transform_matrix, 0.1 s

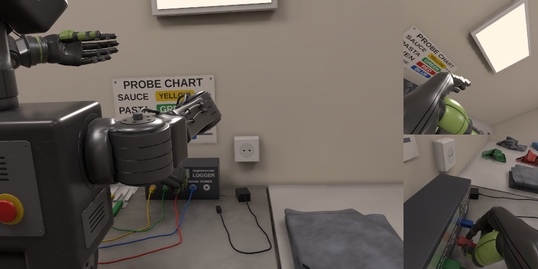R 602 -167 855, 51 -2 -86, -5 -100 0, 2, tips 15 34 124, 16 58 125, 7 45 64, -10 42 57, -21 41 52. L 364 -63 1338, 5 -99 9, -100 -4 9, 96, tips 15 12 123, 21 -106 124, 4 -106 125, -13 -107 122, -28 -104 102. Base. Camera -532 -387 1325, 96 11 -25, 10 -99 -5
right matrix: 0.857 -0.046 0.514 0.602 -0.039 -0.999 -0.024 -0.167 0.515 0.000 -0.857 0.855; gripper: 0.002; thumb: 0.015 0.034 0.124; index: 0.016 0.058 0.125; middle: 0.007 0.045 0.064; ring: -0.010 0.042 0.057; little: -0.021 0.041 0.052
left matrix: 0.087 -0.995 0.046 0.364 0.096 -0.037 -0.995 -0.063 0.992 0.091 0.092 1.338; gripper: 0.096; thumb: 0.015 0.012 0.123; index: 0.021 -0.106 0.124; middle: 0.004 -0.106 0.125; ring: -0.013 -0.107 0.122; little: -0.028 -0.104 0.102
base: 0.000 0.000 0.000

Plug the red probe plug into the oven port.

right matrix: 0.856 -0.044 0.515 0.605 -0.038 -0.999 -0.022 -0.164 0.515 -0.001 -0.857 0.855; gripper: 0.000; thumb: 0.021 0.074 0.102; index: 0.025 0.018 0.100; ring: -0.010 0.043 0.056
left matrix: 0.086 -0.995 0.046 0.365 0.097 -0.037 -0.995 -0.063 0.992 0.090 0.093 1.338
